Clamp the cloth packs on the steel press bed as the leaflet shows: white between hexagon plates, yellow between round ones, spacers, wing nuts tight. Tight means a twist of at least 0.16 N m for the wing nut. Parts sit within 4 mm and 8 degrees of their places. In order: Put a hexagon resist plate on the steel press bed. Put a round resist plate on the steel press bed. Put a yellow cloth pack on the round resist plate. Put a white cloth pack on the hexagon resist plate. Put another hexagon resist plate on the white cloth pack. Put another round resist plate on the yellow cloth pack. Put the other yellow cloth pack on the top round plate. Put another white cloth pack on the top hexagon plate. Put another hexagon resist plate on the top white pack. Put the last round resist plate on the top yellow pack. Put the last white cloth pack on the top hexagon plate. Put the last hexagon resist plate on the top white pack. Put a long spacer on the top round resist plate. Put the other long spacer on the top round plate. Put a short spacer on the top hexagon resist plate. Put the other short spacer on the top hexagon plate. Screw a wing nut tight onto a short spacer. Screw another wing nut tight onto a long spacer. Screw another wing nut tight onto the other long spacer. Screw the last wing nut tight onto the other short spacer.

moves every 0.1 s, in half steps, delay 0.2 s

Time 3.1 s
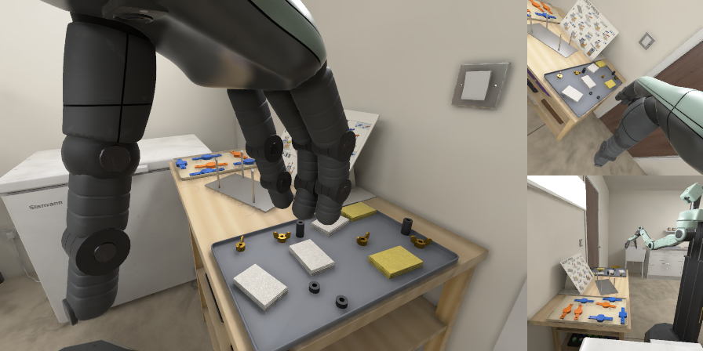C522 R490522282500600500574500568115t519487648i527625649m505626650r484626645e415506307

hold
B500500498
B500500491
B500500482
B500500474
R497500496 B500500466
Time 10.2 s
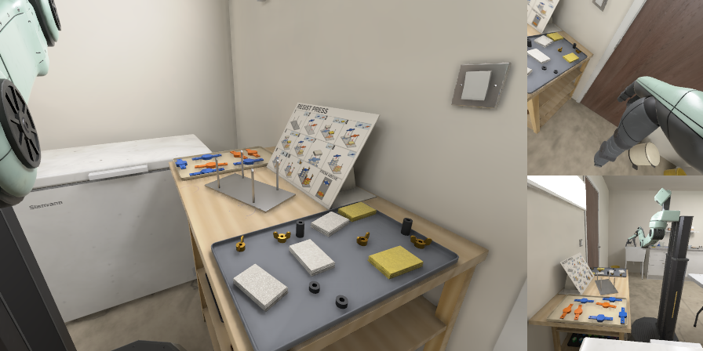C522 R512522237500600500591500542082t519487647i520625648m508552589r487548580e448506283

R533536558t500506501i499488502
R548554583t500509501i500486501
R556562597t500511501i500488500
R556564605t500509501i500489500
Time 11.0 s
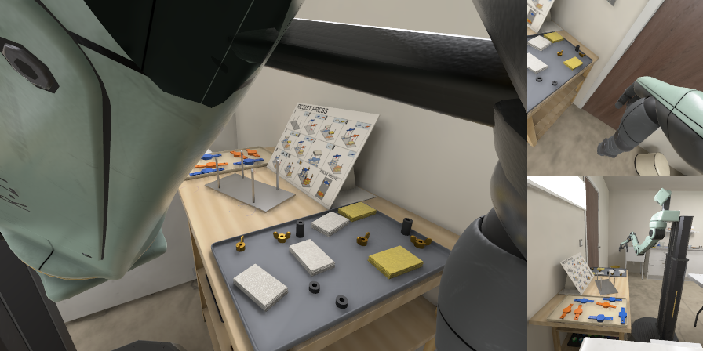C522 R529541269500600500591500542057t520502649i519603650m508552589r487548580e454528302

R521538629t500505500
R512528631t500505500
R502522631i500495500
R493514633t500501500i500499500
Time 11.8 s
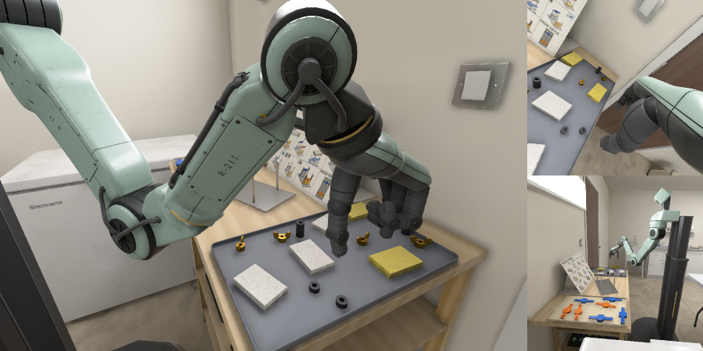C522 R532553326500600499591500542044t520512649i519599650m508552589r487548580e451553336

R475500632
R473500631
R473500633
R473500633
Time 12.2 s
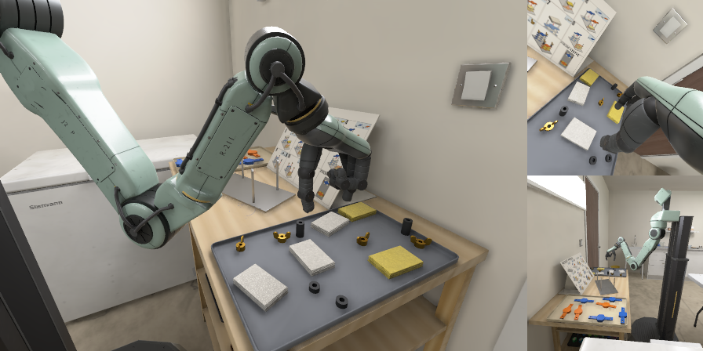C522 R527553352500600499591500542044t520512649i519600650m508552589r487548580e447559351

R471500633
R469500631
R467500630
R465500630502498500500
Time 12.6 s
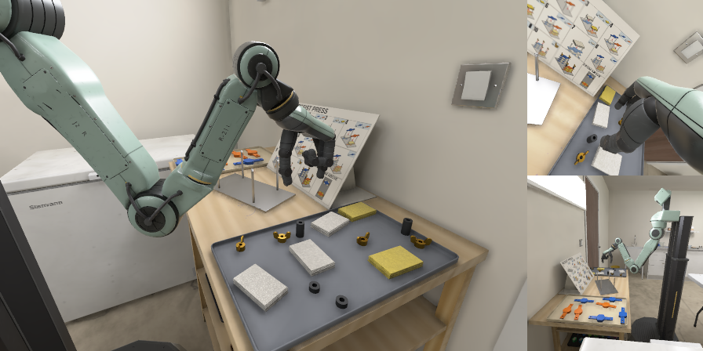C522 R520553385500600499591500542044t520512649i519600650m508552589r487548580e442563365

R465500632500492500500
R463500629498474498500
R461500631498458498500
R462500629496452497500
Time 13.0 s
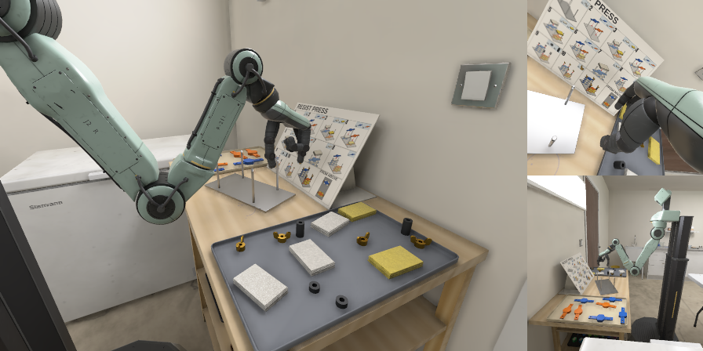C522 R512553414500600498588500547044t520512649i519600650m508552589r487548580e439564378

R460500629497450495500
R459500630499450496500
R457500630499450496500
R460498629499450496500
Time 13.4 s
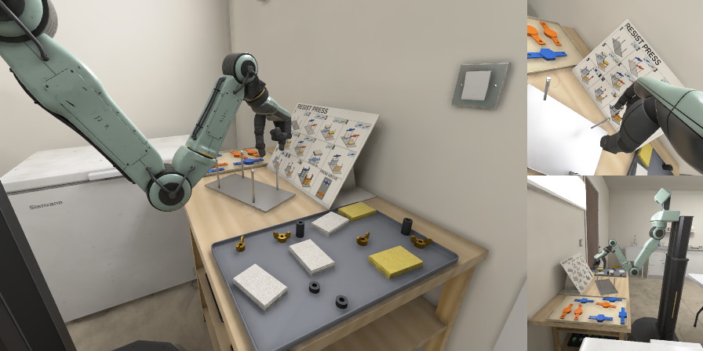C522 R503553443504600495566501575044t520512649i519600650m508552589r487548580e438562389

R460498629499448494500
R460500627501450494500
R458500626501450494500
R460500627501450494500
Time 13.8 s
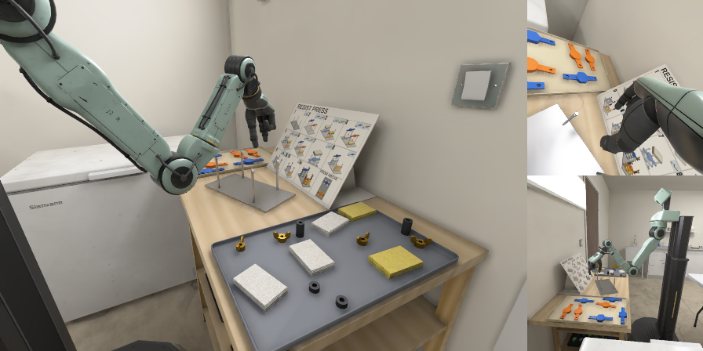C522 R495553468509599495538501593044t520512649i519600650m508552589r487548580e438557402

R460504627503450495500
R461524621503450495500
R465548611504450493500
R473572591506454493500
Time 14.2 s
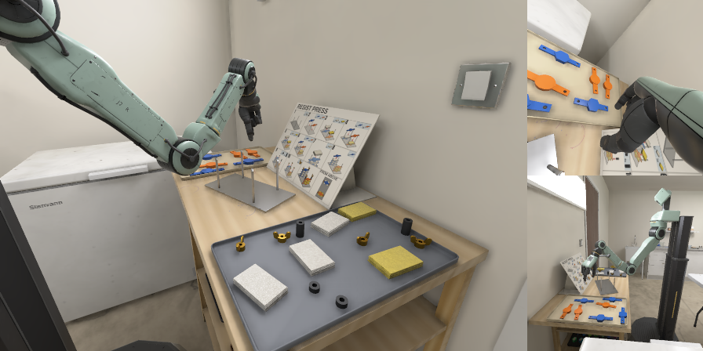C522 R484554500515599499496501600044t520512649i519600650m508552589r487548580e439550415

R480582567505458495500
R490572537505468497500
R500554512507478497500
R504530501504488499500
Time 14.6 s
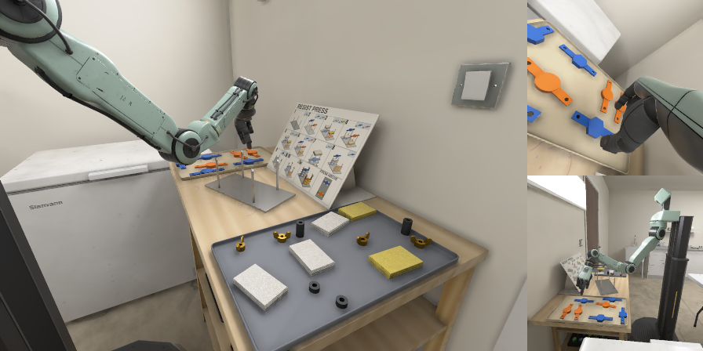C522 R477570518518598505464502593044t520512649i519600650m508552589r487548580e438545423

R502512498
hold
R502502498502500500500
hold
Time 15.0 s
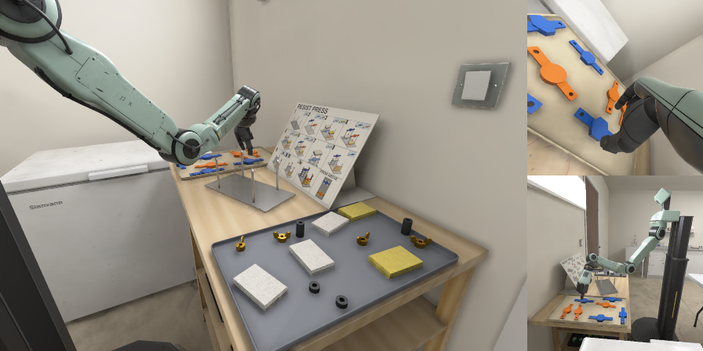C522 R477576519519598508457501590044t520512649i519600650m508552589r487548580e438545423

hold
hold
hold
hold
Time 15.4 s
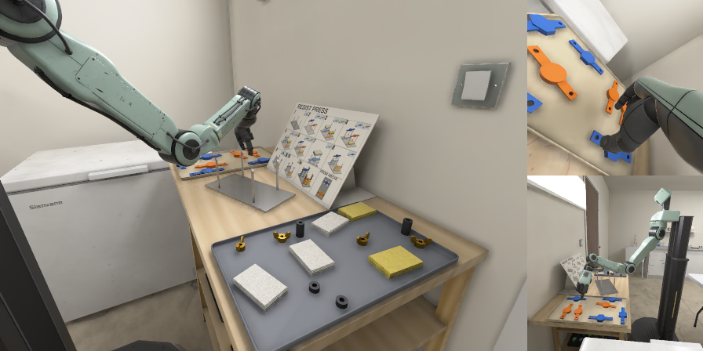C522 R478576519518598509457500590044t520512649i519600650m508552589r487548580e438546422

R524500503500498500500t500503500i500497500
R550502504t500504500i500496500
R566504505500496500500t500512499i501488499m500500497r500500497
R566504505500496500500t500502500i500499500m500501500r499500500
R555500503500496500500m500500501r500500501
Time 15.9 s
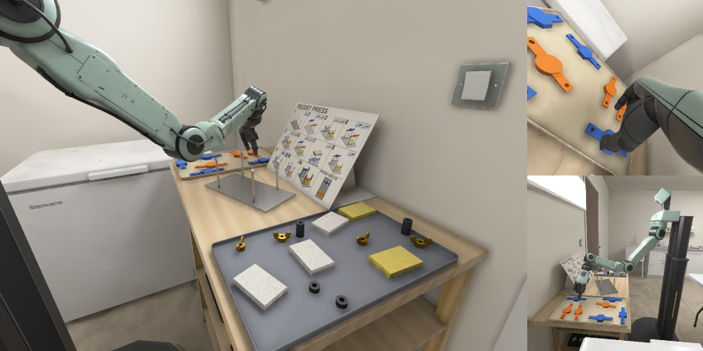C522 R485576520518598509456500590040t520515649i519597650m508552589r487548580e441543423

R535500501
R518500502
R506500501
R502500500500500498500
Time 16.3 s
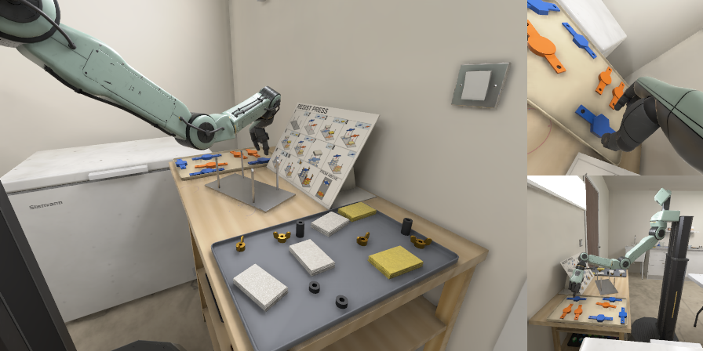C522 R495577521518598509453500588038t520517649i519596650m508552589r487548580e449535426

hold
hold
hold
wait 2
R498516502
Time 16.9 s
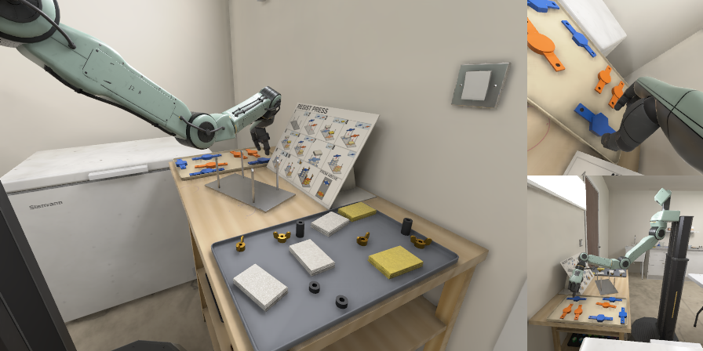C522 R496577521518598509453500588038t520517649i519596650m508552590r487548580e449535426

R495532503500498500500
R495532503
R498524502
R500522500
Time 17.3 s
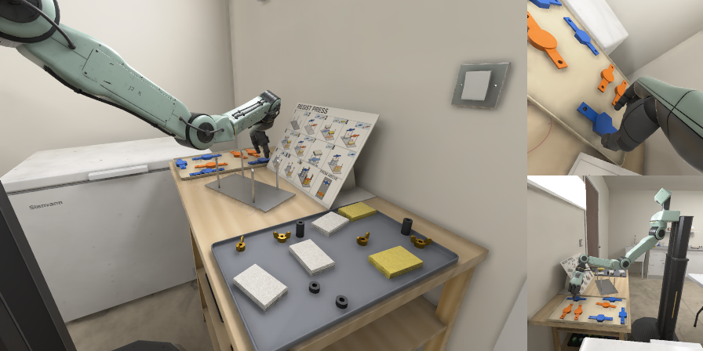C522 R495581521518598509453500588038t520517649i519596650m508552590r487548580e449535426

R500522500
R500518500
R500512500
R500508500
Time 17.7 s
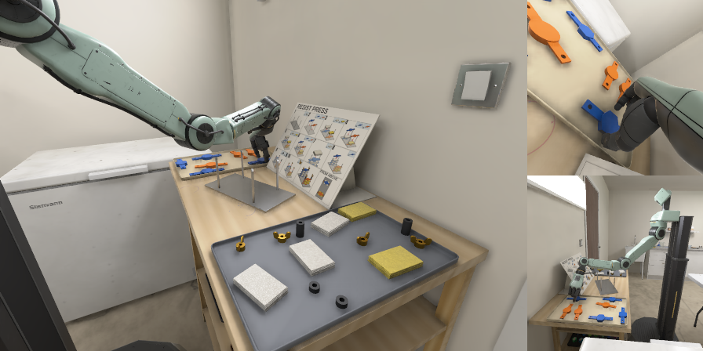C522 R495586521518598509453500588038t520517649i519596650m508552590r487548580e448536426

R500508500
Rt500499500
hold
Rt500499500
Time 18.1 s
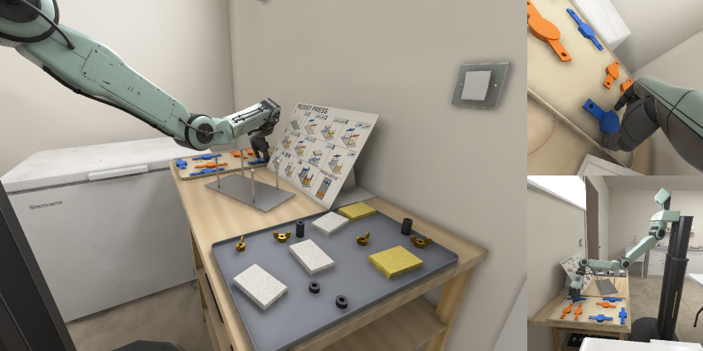C522 R495587522519598510453500588038t520517649i519596650m508552590r487548580e448536426

hold
R500508498t500502500i500498500
R498504498t500505500i500495500
R499502496t500509500i500491500
R500500498t500511500i501488500
Rt500504500i501495500r500500499
Rt501513498i502486498m500500497r500500497
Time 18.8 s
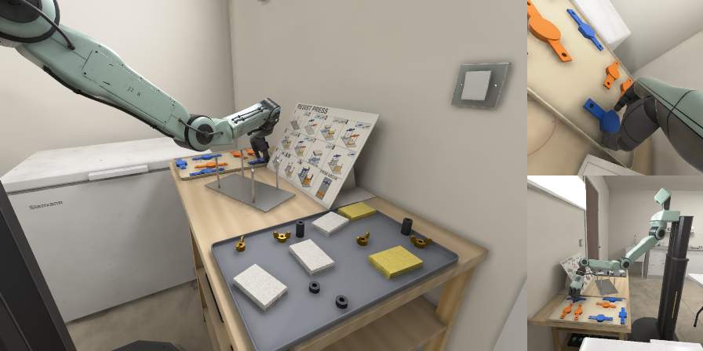C522 R495587521519598510453500588034t519519649i519593650m508552590r487548580e448536426

Rt502522495i503477495m500499496r500500496
Rt502525494i503475494
Rt502526494i504473493m500500496r500500496
Rt502526494i504472493m500500496
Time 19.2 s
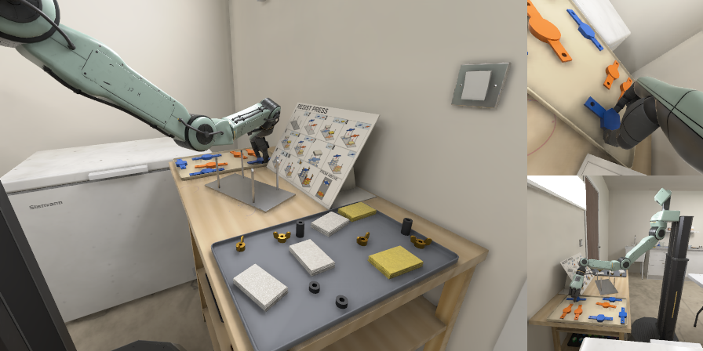C522 R495587521518598510453500588025t519525648i520587650m508552587r487548577e448536426

Rm500500496r500500497
Rm500500496r500501497
Rt502525494i504474493m500500496r500501497
Rt502523495i504476494m500500496r500501497
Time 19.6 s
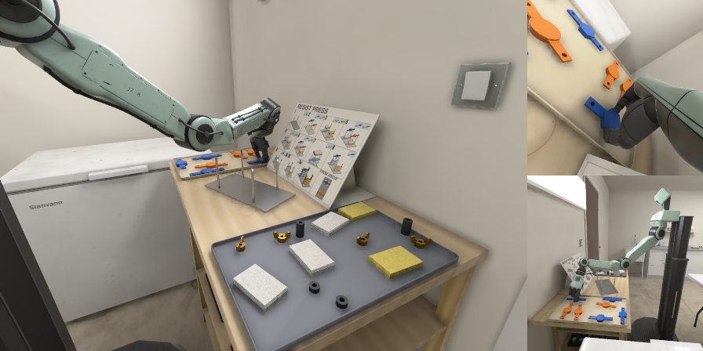C522 R495587521518598510453500588024t519526648i519587650m508552582r487549573e448536426

R500494498m500501497r500501497e500494500
R500482498e500480500
R500466500t502524494m500502499r500501498e500464500
R500452502e500456500
